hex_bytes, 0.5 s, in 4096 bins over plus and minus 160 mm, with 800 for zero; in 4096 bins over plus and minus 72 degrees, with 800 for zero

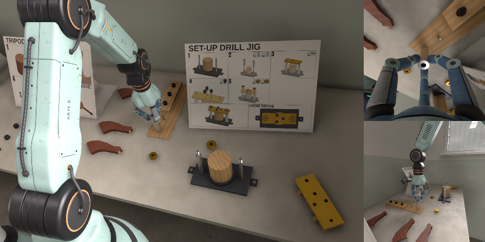R -241 818 737, 1 100 1, 100 -1 0, 17, tips 0 -18 146, 14 8 146, -14 8 146. Base. Camera 904, -13 75 65, 99 17 0

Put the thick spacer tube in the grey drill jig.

7FD80765E800800800FB28007DE80F8288108167D381D825800800800
